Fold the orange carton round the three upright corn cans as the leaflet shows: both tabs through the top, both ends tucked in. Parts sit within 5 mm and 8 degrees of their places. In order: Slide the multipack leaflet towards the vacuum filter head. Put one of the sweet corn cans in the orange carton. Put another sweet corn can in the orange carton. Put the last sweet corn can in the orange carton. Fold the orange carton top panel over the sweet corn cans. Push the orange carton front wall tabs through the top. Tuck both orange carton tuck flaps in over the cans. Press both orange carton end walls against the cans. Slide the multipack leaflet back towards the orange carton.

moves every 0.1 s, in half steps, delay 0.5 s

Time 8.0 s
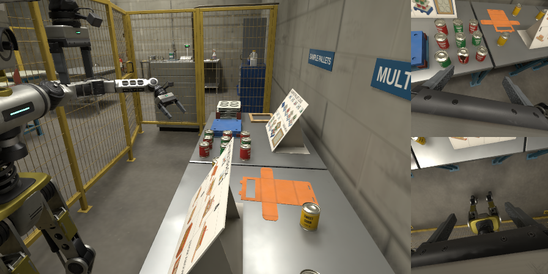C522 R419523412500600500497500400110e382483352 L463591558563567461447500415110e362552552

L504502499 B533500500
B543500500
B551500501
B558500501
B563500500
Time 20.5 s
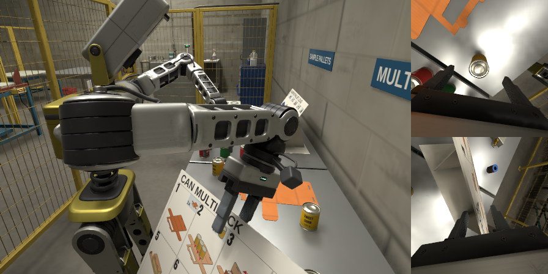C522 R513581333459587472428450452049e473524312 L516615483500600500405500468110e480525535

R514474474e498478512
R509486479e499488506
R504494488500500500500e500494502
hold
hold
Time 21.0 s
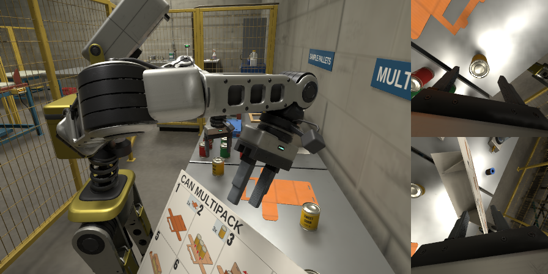C522 R520567334459587472428450452049e477516318 L516615483500600500405500468088e480527536

R500500500
L500504500
L500524502e501528508
L499548504e502552514
L499562506e504560511
L500566502498500500500
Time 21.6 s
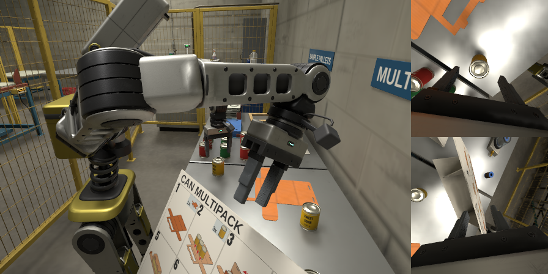C522 R522564330459587472428450452049e477513320 L516615483500600500405500468088e480527536

L500556500e509540497
L500542500500500500500e504534501
L500522500e500526502
Le500510500
hold
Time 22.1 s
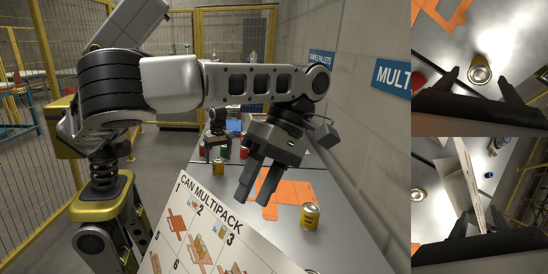C522 R522564330459587472428450452049e477513320 L516626484500600500405500468088e481536538

L500500500500500500460
L498502500500500500460
L500500500500500500460
L500500500500500500460
L500500500500500500490
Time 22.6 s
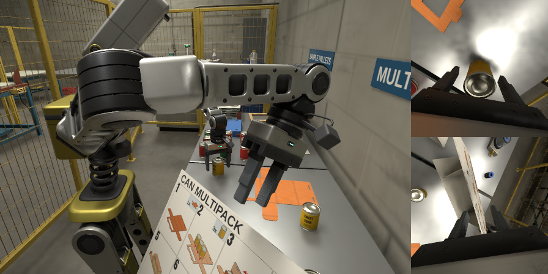C522 R522564330459587472428450452049e477514320 L516633484500600500405500468088e482544537

L500500500500500500490
L500500500500500500490
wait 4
L502470500
L511442496
L546440481
L584456467500502500500
L610470457500506500500
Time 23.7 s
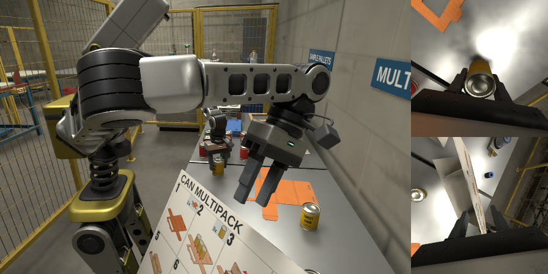C522 R522564330459587472428450452049e477513320 L516633484500600500405500468054e482544537

L617478452500508500500e562502419
L619480452500508498500e559508410
L617484454500508498500e552514405
L608494459500508498500e544522402
L597502463500508498500e537532399
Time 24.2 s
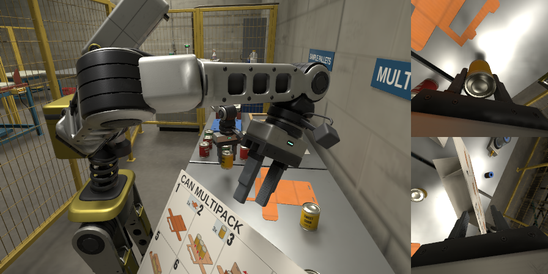C522 R522564330459587472428450452049e477513320 L528622479500600500405499469054e485540534

L569522473500508498500e522538416
L543540483500508498500e513540435
L521542495500506498500
L508534501
L502518502
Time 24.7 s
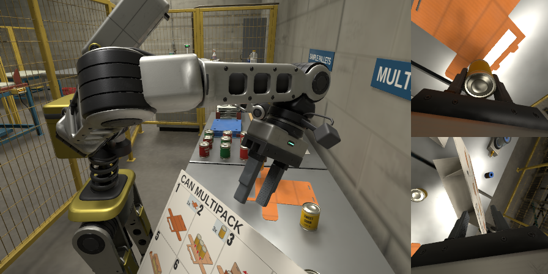C522 R522564330459587472428450452049e477513320 L558618467499600500403499476054e500543509

hold
L500500500
hold
hold
L500510498
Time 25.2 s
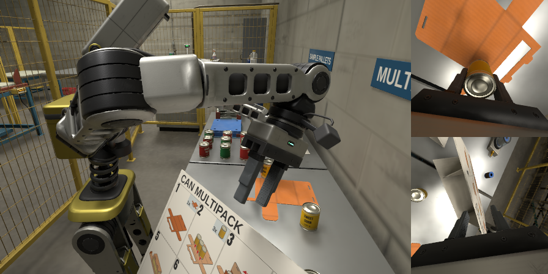C522 R522564330459587472428450452049e477513320 L567627464499600499402499481054e504552494

L502522498500502498500
L502524498
L500518500
L500510500
L500506500
hold
L500502500500500500526
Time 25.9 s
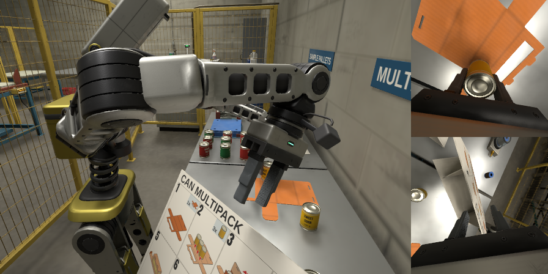C522 R522564330459587472428450452049e477513320 L567630464500600500402500481054e504554493

hold
L500502500
hold
hold
hold
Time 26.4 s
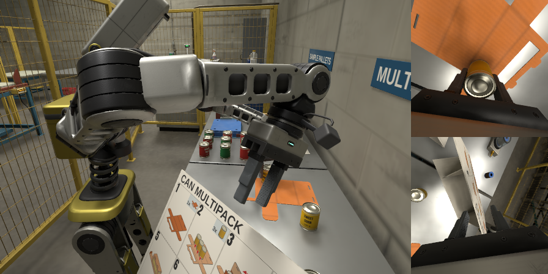C522 R522564330459587472428450452049e477513320 L567633464500600500402500482054e504556492

R515514521503514494539 L500472500
R534530542506530489500 L498444502
R549542561507540485500 L490424515e497444546
R559550572507544483500 L473420528e490436563
R566556582507548479500 L449432551e474440595
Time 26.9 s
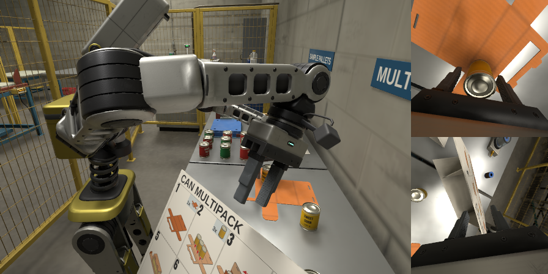C522 R522564330459587472428450452049e477513320 L567633464500600500402500481080e504557492

R571558586508552477500 L430452572e459452613
R573558587510556477500e539534524 L420466582e447460613
R573560587510556475500 L418472584e438470605
R574560583510558475500 L418476584e429476598
R575558585510558475500 L417476586
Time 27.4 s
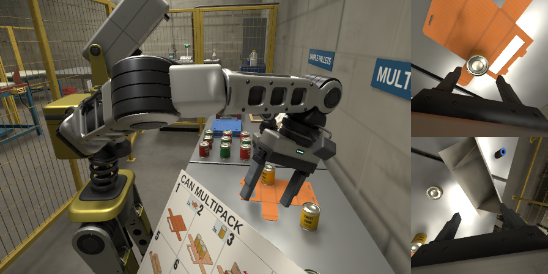C522 R533574344463592489411462475088e484516325 L563616468501600500402501482080e503546501

R575558585510558475500 L417476586
R576556583510558475500 L418476582502500502500
R576556581510556475500 L427478575
R575556577508552475500 L435480566
R568554568508548477500e527532545 L447486554
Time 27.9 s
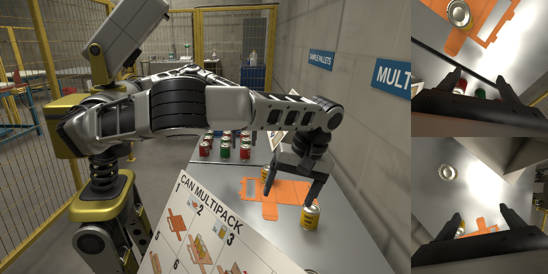C522 R552590367484598511404482522088e494523333 L542608489501600500402501482080e488536530

R559548558507544481500e523532544 L459488542
R546542544507538483500e517524535 L471492530
R534538530504530487500 L483496519
R520530515504518490500 L491498509
R511522506
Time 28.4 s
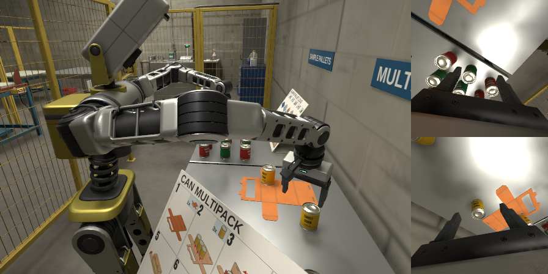C522 R572605389513597520425496566088e502530345 L522602509501600500402501482080e465536549

R504510501
hold
hold
R500500500
R502504500
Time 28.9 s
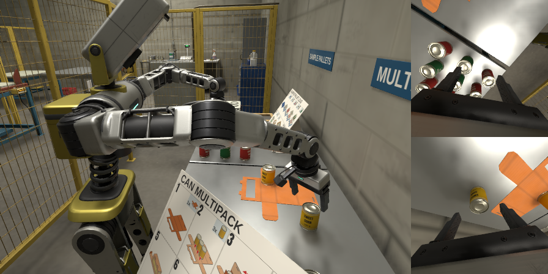C522 R581615397529594519445500583088e507537354 L517600514500600500402500482080e456537553

R509524506
R515546510
R520560513500498502500
R520562513
R516554511
R513540508
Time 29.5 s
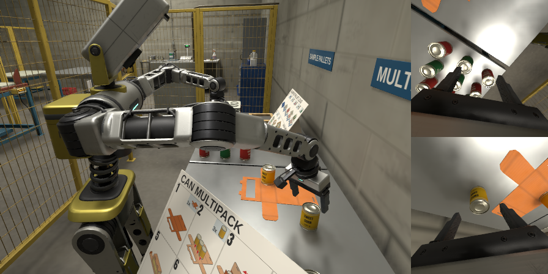C522 R581616398529594519445500583088e507538354 L517600514500600500402500482080e456537553

R507522505
hold
hold
R500498498500500500460
R500498498500500500460
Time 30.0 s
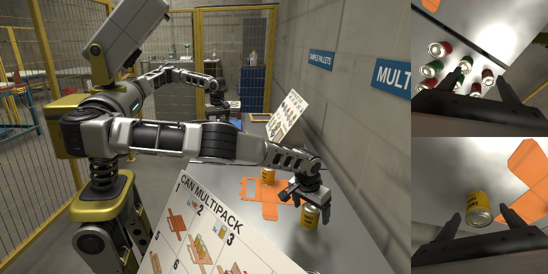C522 R586630401528594519444500583088e509552364 L517600514500600500402500482080e456537553

R500500500500500500460
R500500500500500500490
R500500500500500500490
R500500500500500500490
hold
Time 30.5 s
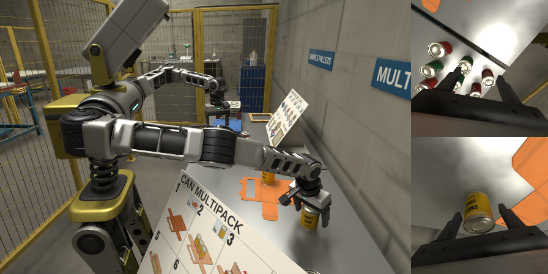C522 R587633401528594519444500583067e509555366 L517600514500600500402500482080e456537553

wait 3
R500472502
R497446508
R481438540500496500500
R461454577500492500500
R449466601498486500500
R446474609500480500500
R444480610500476500500
R446486609500474500500e500482551
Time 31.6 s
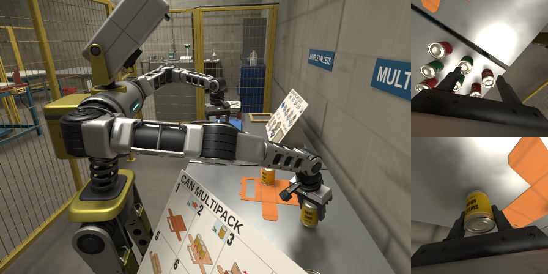C522 R587627402528594519444500583053e509550364 L517600514500600500402500482080e456537553

R451498603500474500500e499494557
R461512593500474500500
R477530569502476502500
R491538545502480500500
R498536526502486500500
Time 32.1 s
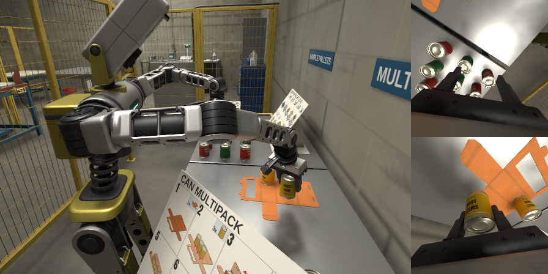C522 R574619427525594523432500574053e510540370 L517600514500600500402500482080e456537553

R502524514
R501512506500498500500
hold
hold
hold
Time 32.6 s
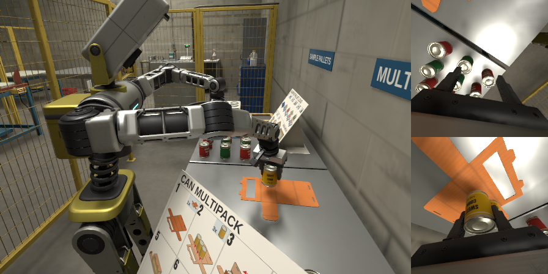C522 R565623448519594528418500557053e509546384 L517600514500600500402500482080e456537553

R502510502500500498500
R503520507
R503522509
R501516508
R501510506
R501506504
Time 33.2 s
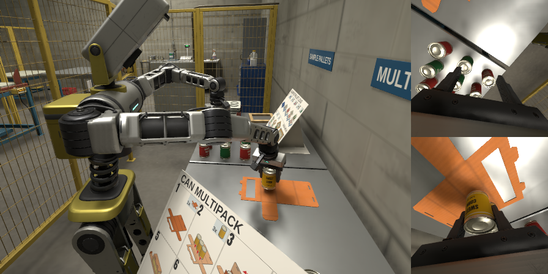C522 R565627451518594529416500554053e508549386 L517600514500600500402500482080e456537553

hold
R500502502500500500526
hold
hold
hold
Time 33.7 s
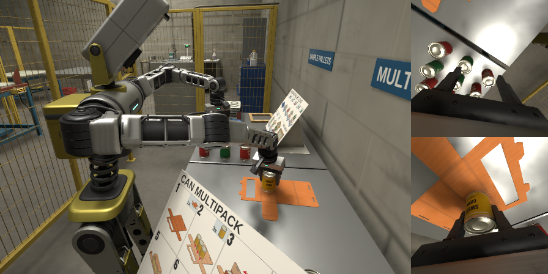C522 R566632452519594529416500554053e508554390 L517600514500600500402500482080e456537553

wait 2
R495472491
R491442480
R488424460
R486424439
R493442408495502503500
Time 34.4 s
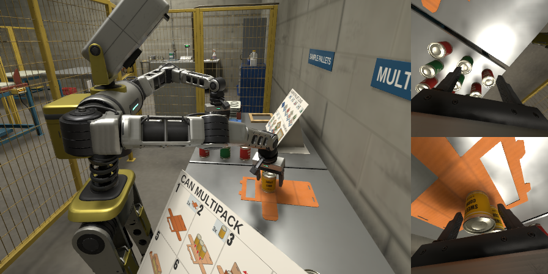C522 R566632453519594529416500554079e507554390 L517600514500600500402500482080e456537553

R497468384491502509509
R501488370486504512500e493476428
R501494368482504513500e490478440
R501496368479504515500
R501496367479504517500
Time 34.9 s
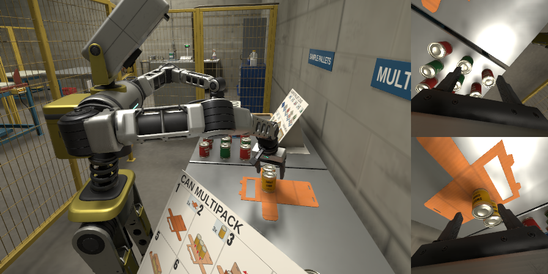C522 R564618445519594529416501554079e509540378 L517600514500600500402500482080e456537553

R499496366479506519500
R501494368477506519500e490510462
R501494368475504518500
R499496368477504519500
R501494368477506517500e496520477
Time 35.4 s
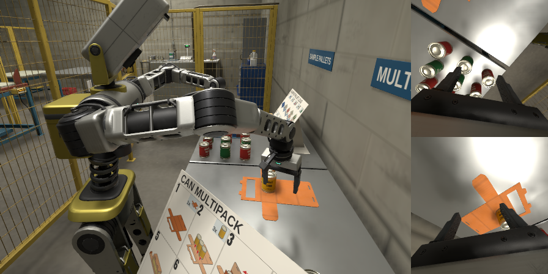C522 R564613411511598515418500557088e507533359 L517600514500600500402500482080e456537553

R501494370477506517500
R499498380479506517500
R499502396479504515500e502528502
R495512420482504511500e505532505
R493520442486504510500
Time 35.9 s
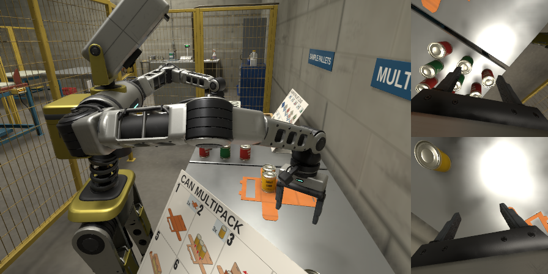C522 R564612376495600495421499561088e505535349 L517600514500600500402500482080e456537553

R495522467
R498518488496500501500
R497512495
hold
hold
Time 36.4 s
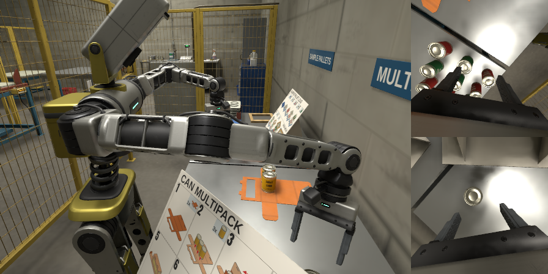C522 R563612346480595478424500565088e505542347 L517600514500600500402500482080e456537553

hold
R495524495
R490548488
R487562482
R487562482
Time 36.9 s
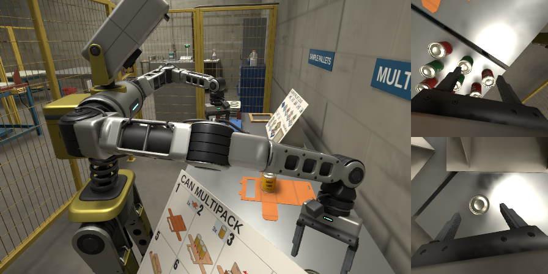C522 R562616341477594474424500566088e506545348 L517600514500600500402500482080e456537553

R488552486
R490538488500498498500
R495520493
R498508498
hold
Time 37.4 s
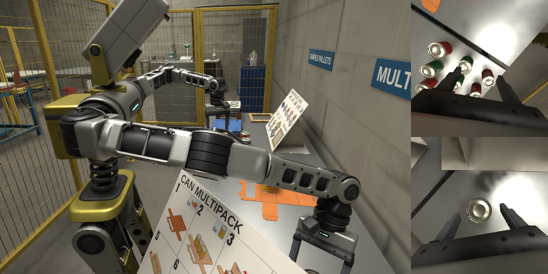C522 R560626339477594474424500566088e505549347 L517600514500600500402500482080e456537553

R500500502500500500460
R500500500500500500460
R500500500500500500460
R500500500500500500460
R500500500500500500490
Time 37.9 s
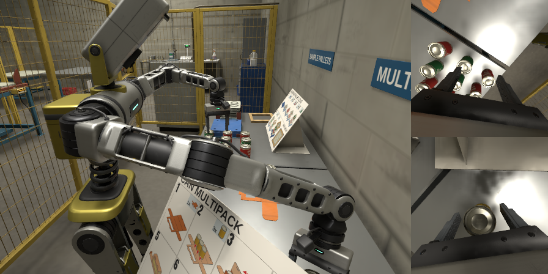C522 R559633337478594474424501565088e504553345 L517600514500600500402500482080e456537553

R500500500500500500490
R500500500500500500490
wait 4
R500478500
R499458504
R500450524
R500456551500502500500
R502468577500508502500
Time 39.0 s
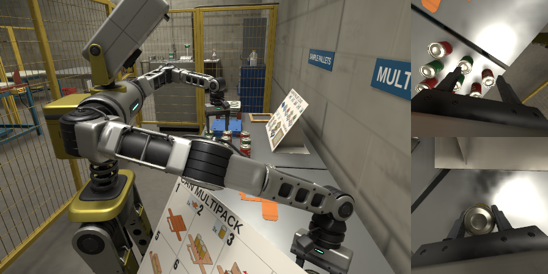C522 R559633337479594474424501565053e504553345 L517600514500600500402500482080e456537553

R501480593502516502500
R498488599500532500500
R496490599500546500500
R496492603500556500500
R497492603500564500500
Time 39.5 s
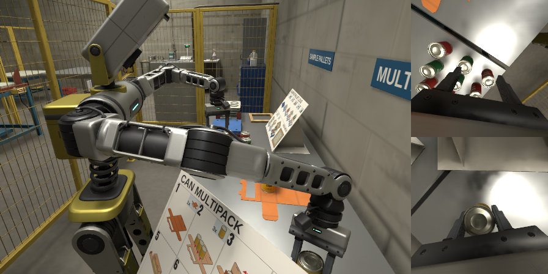C522 R559623344479594474425501566053e504547344 L517600514500600500402500482080e456537553

R499492603500568500500
R499492603500572500500
R499492605500576500500
R501492604500578498500
R501492604500578498500
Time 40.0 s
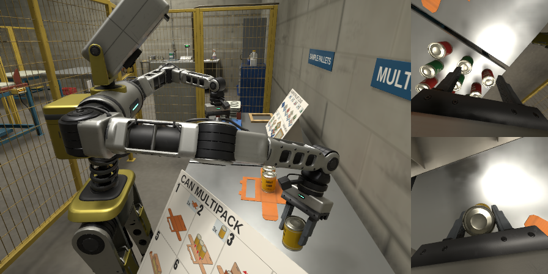C522 R558620371470594484455500589053e508548357 L517600514500600500402500482080e456537553

R503490604500578500500
R503492604500576500500e502486523
R504494602500576500500
R505500594500574500500
R506510586502570500500 L500500500
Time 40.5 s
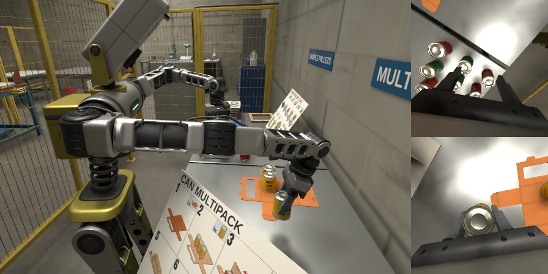C522 R558618399467594507523500597053e510551370 L517600514500600500402500482080e456537553

R509522570502564500500
R507530554500558500500
R509532534500546500500
R507532519500534500500
R504524511500520500500
